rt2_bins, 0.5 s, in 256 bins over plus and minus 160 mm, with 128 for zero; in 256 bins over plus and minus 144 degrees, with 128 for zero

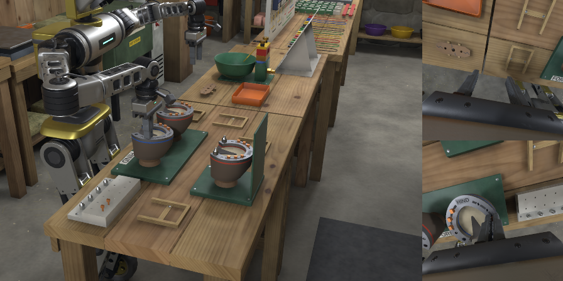R 332 -205 1002, -1 0 -100, -5 -100 0, 5. L 300 390 1063, 0 0 -100, -7 -100 0, 60. Base. Camera 864 -1457 1653, -23 87 -44, 96 27 2

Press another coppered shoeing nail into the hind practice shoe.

0 128 128 130 128 128 128 216 128 128 128 128 128 128 117 128 128 128
